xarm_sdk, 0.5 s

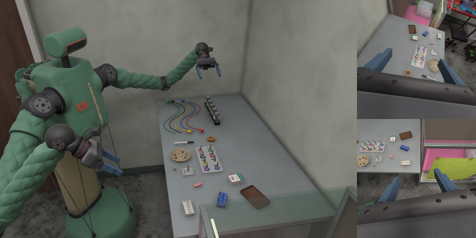R 682 -393 402, 61 44 -67, 69 -70 17, 81. L 695 481 429, 53 -64 -55, -77 -64 0, 110. Camera 1193 -898 988, -40 76 -51, 89 45 -3
right.set_servo_cartesian([681.9, -392.8, 401.9, 166.0, -46.6, 54.7])
right.set_gripper_position(626)
left.set_servo_cartesian([694.5, 481.0, 428.6, -179.9, -56.8, -50.5])
left.set_gripper_position(850)

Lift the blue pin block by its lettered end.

right.set_servo_cartesian([753.8, -319.3, 342.7, 166.0, -37.9, 64.9])
right.set_gripper_position(511)
left.set_servo_cartesian([713.4, 461.4, 417.5, -178.7, -56.0, -54.1])
